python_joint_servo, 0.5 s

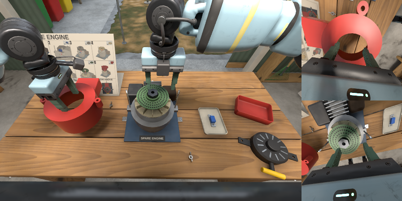R joints 126 17 -92 92 -79 92 -102, 485 -32 237, -1 -1 -100, -4 -100 1, 68. L joints 118 58 -88 114 93 -93 -34, 457 277 194, 0 -1 -100, -100 1 0, 71. Torso joints 422. Base. Head 0 52. Camera 181 1 543, 62 0 -79, 0 -100 0
right.servo_j([2.194, 0.296, -1.602, 1.614, -1.385, 1.601, -1.787])
right.gripper.move(0.068)
left.servo_j([2.053, 1.005, -1.541, 1.989, 1.624, -1.619, -0.595])
left.gripper.move(0.071)
torso.move(0.422)
base.move(0.000, 0.000, 0.000)
head.move(0.002, 0.906)

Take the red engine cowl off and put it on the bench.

right.servo_j([2.166, 0.216, -1.610, 1.531, -1.412, 1.581, -1.818])
left.servo_j([1.864, 1.114, -1.603, 1.971, 1.452, -1.446, -0.716])
left.gripper.move(0.078)
